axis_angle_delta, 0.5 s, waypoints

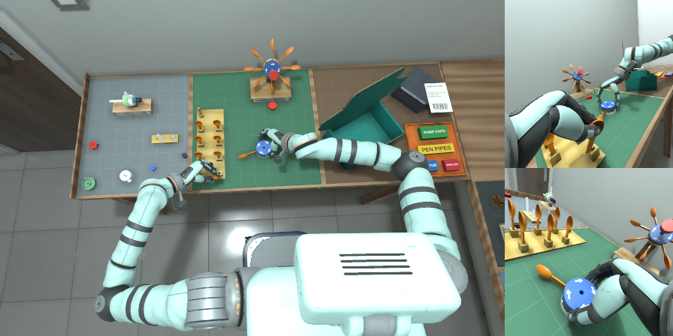R 498 86 30, -14 37 -92, 94 35 0, 49, tips 13 6 104, 18 69 105, 3 67 105. L 386 256 101, -3 -67 -74, -89 35 -28, 0, tips 12 -32 105, 18 -42 105, 3 -42 105. Base. Camera 161 147 967, 27 -1 -96, -5 -100 0

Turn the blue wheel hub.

right position: 0.1 0.0 0.1; rotation: -0.51 -0.57 -0.65 0.9; gripper: 3.5; thumb: 0.1 1.1 -0.1; index: 0.0 -0.7 -0.1; middle: 0.0 -0.3 -0.1
left position: -0.9 -4.4 -1.5; rotation: 0.38 -0.65 -0.66 33.2; thumb: 0.1 -1.1 -0.4; index: -0.1 0.7 -0.2; middle: 0.1 0.3 -0.2
base: 0.1 -0.1 0.0
